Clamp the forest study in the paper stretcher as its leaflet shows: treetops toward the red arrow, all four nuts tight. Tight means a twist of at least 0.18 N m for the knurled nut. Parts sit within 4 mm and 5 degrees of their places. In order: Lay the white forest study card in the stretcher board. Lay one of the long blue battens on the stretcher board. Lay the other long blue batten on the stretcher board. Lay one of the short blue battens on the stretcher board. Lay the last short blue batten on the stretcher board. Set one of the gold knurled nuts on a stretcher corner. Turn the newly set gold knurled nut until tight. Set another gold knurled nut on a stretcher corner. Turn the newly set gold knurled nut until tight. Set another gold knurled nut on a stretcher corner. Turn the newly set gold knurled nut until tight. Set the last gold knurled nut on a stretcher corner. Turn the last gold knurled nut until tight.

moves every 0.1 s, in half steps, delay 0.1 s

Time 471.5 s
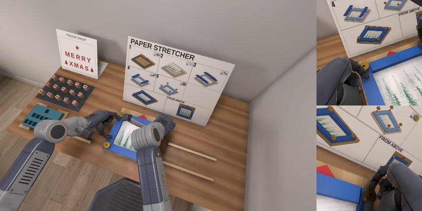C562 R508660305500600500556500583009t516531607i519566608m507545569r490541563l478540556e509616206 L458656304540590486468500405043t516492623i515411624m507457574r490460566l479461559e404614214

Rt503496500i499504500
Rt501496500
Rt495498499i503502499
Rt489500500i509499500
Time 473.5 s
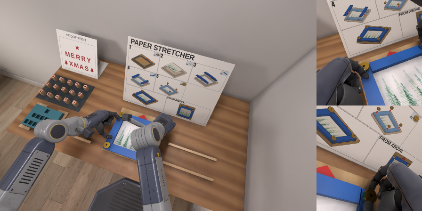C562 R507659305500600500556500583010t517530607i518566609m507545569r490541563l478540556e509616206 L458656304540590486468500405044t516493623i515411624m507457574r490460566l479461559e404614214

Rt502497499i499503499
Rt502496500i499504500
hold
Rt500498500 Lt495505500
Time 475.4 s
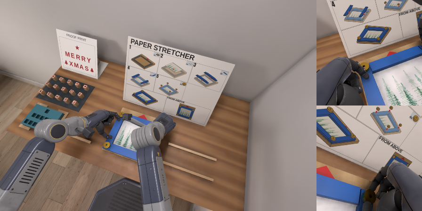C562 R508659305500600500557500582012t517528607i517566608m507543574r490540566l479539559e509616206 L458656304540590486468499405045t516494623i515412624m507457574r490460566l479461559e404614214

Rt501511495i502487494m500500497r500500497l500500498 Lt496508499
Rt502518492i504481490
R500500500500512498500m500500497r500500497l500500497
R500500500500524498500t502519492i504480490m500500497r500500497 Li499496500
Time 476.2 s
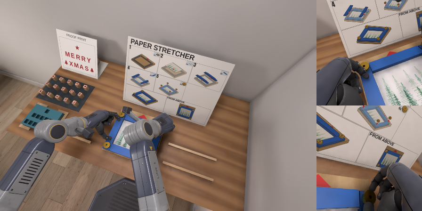C562 R508659306501600500575499567010t515529606i518564608m507544568r490540560l479540555e508615211 L458656304540590486468500405049t516498623i515411624m507457574r490460566l479461559e404613213

R500502498500532500500 Lt495500500i499495500
R500502498500532500500t504516493i503484491m500500498l500500498 Lt495499500
R500502498498520500500t501506498i501493497m500500501r500500501l500501500 Li499496500
Rt500499500i500501500l500500501 Lt495499500
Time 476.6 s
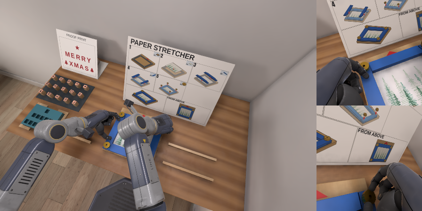C562 R508659305501600500588499548010t516529607i520564608m507544565r491540558l479540553e506614216 L458656304541590486468500405048t516497623i515410624m507457574r490460566l479461559e404613213

R500502500500494500500t499498500i499502500
R500502500500486500500t499496501i499503500
R500500500500482500500t499495501i499504500
R500500502500482500500t500496500i498505500m500500503r500500502l500500502
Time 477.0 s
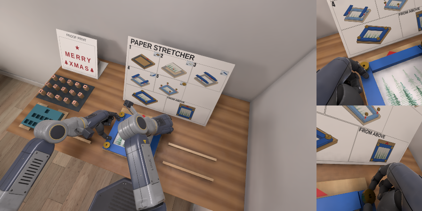C562 R508659305501600500585499553014t515526607i518567609m507544566r491540559l479540554e506614215 L458656304540590486468500405048t516496623i515410624m507457574r490460566l479461559e404613213

Rt502498499i499504499m500500505r500499503l501498503
Rt502500499i499501499m500500506r500500502
Rm500500505r500500502l500499503 Lt495499500i499497499
Rr500500502l500500502
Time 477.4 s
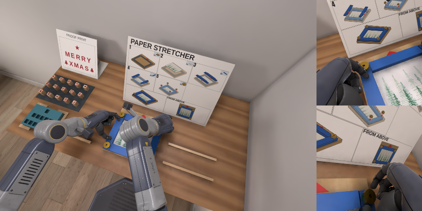C562 R508659305501600500581499558019t516523606i517571608m507543572r491540562l479539557e507615214 L458656304540590486468500405048t516496623i515410624m507457574r490460566l479461559e404613213

hold
Rr499500502l500500501 Li499498500
Rl500500501
Rr500500502
hold
R500502502500498502500 Li499499500
Li499499501
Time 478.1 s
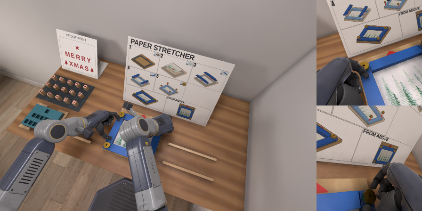C562 R508659305501600500581499558019t516523606i517570608m507543574r490540566l479539559e507615214 L458656304540590485468499405048t516496623i515410624m507457574r490460566l479461559e404614214

R502502500500500500500
hold
hold
R500500500500488500500 Li499499500
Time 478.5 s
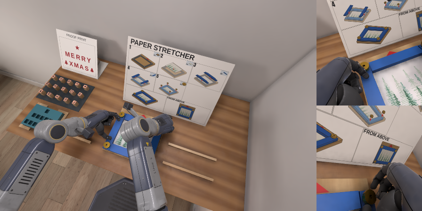C562 R508659305500600500581500559019t516523606i517570608m507543574r490540566l479539559e507615214 L458656304540590486468500405048t516497624i515410624m507457574r490460566l479461559e404613213

R500500500500476500500
R500500500500474500500 Lt496498500
R502500500500474500500
R502500502500472500500
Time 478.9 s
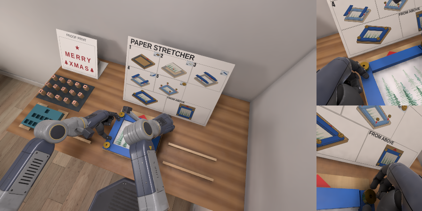C562 R508659305500600500572500569019t516523606i517570608m507543574r490540566l479539559e508615211 L458656304540590486468500405048t516497624i515410624m507457574r490460566l479461559e404613213

R500500502500474500500
R500500500500484500500
R500500500
Lt496498501
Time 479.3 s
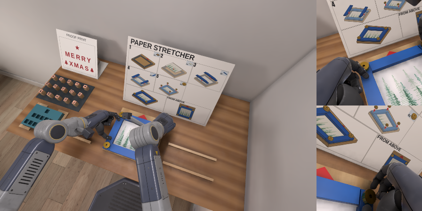C562 R508659305500600500559500581019t516523606i517570608m507543574r490540566l479539559e509616207 L458656304540590486468500405048t516497624i515410624m507457574r490460566l479461559e404613213

Li499500500
Rt501508500i501492500
Rt501507500i500498499
Rt501508498i501493497m500500498r500501498l500501499 Lt496497500
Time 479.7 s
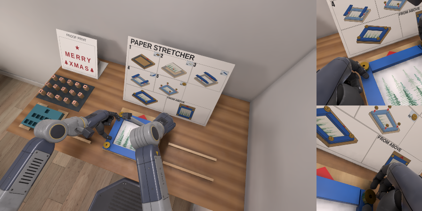C562 R508659305500600500559500581016t517525606i517569608m507543574r490540566l479539559e509616207 L458656304540590485468499405048t516497624i515411624m507457574r490460566l479461559e404614214

Rt500498499i500498499m499500500r500501500l500501500
Rt501506497i502490497m500500498r500501499l500501499
Rt501513494i503485493m500500497r500500497l501500497
Rt502518492i504483491l501500497
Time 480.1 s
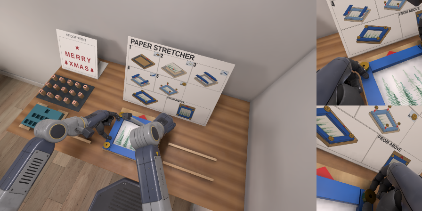C562 R508659305500600500559500581012t517527606i518565607m506543573r491541565l478540559e509616207 L458656304540590485468499405048t516496624i515410624m507457574r490460566l479461559e404614214

Ri503483491m500500497
R498500502500506500500t501519491i501481490m500500497r499500497l500500498 Lt496497499
R498500502500520500500t501520491m500500497l500500498
R502500498500532500500t504517492i498483491m500500497r500500497l500501498 Li499501500
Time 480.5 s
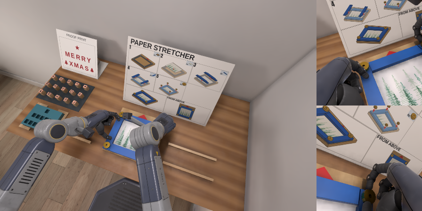C562 R507659305500600500561500580010t516529606i523564607m506544569r490540561l479540556e508616208 L458656304540590485468499405048t516496624i515410624m507457574r490460566l479461559e404614214

R506502495500536500500t506518491i504481489m500500497r500501497l500501498
R506502495500536500500t506519490i504480488m500500497l500501498
R504502496498536500500r500501498l500501498
R504502494498536500500m500501498r500501498
